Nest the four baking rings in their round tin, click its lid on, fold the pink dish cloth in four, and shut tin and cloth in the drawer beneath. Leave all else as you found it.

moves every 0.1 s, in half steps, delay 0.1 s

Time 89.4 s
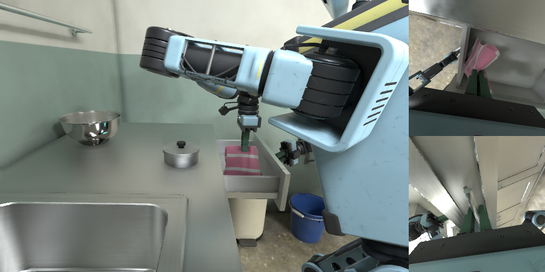C519 R576599469413524457526597501012e693555480 L538574427500600499500501600003e477495384

L498554548
L500546556498500501500
L499544554494500501500
L500542551490500499500
R497498495498500501500 L499542547486500499500
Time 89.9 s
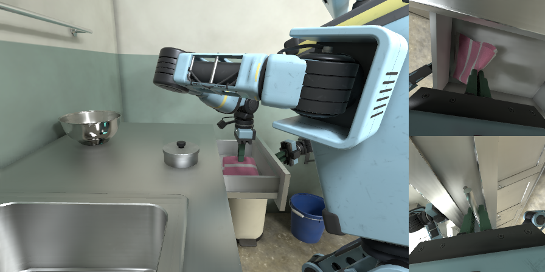C519 R576599469413524456526596501012e693555480 L537588440500600496500504600003e482505394

L499542547484500500500
L500542544484500500500
L501540537486500499500
L500538528487500501500
L500536523488500500500
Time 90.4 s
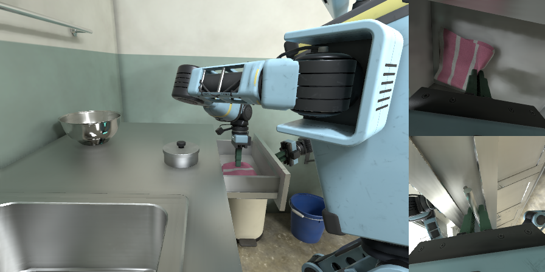C519 R576599469413524457526597500012e693555480 L538599452500598481500519598003e491515406

L499532519488500500517e532522528
L499520510493500500500
hold
hold
L500498500
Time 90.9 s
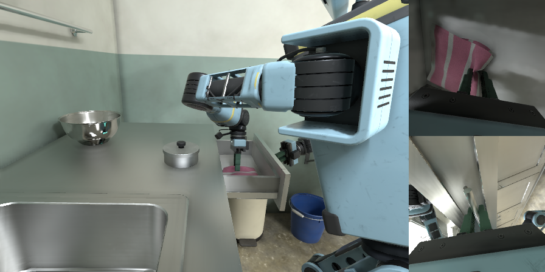C519 R576599469413524457526597500012e693555480 L538605455500597474500526597020e498520411

L501500509
L499502519
L499502522
L500502521
L501500513
